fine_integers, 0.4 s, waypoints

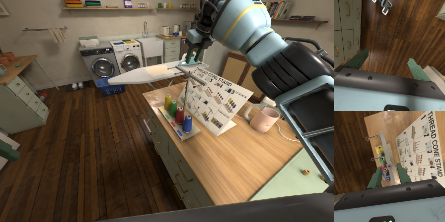R 690 -183 391, 31 13 -94, 37 -93 -1, 40. L 279 395 311, 0 0 -100, -43 90 0, 110. Base. Camera 146 -9 564, 74 -7 -67, -10 -100 0
69036,-18275,39090,-29754,-5637,-5180,4005,27938,39519,31142,-6903,30645,-68,11000,0,0,0

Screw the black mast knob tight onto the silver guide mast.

69147,-18209,39015,-29759,-5637,-5159,4005,28051,39564,31117,-6904,30659,-73,11000,1896,2542,-733
